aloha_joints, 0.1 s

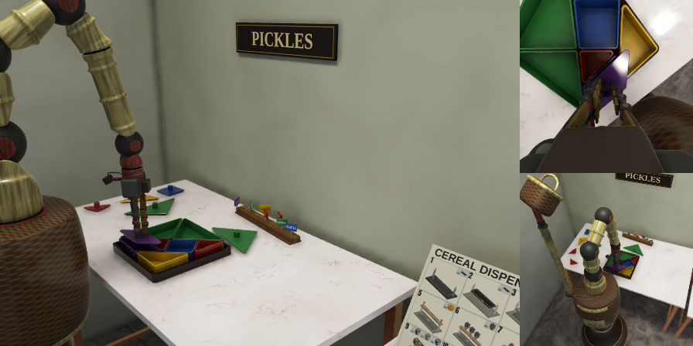R joints 21 1 48 117 -3 13 41, 354 -125 109, 1 -2 -100, -86 -51 0, 20. Torso joints 329. Base. Camera -626 -1242 757, 79 53 -31, 56 -83 -1
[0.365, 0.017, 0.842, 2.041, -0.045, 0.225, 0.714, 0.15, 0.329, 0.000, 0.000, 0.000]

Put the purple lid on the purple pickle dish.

[0.320, 0.035, 0.851, 2.030, 0.000, 0.210, 0.716, 0.00, 0.329, 0.000, 0.000, 0.000]
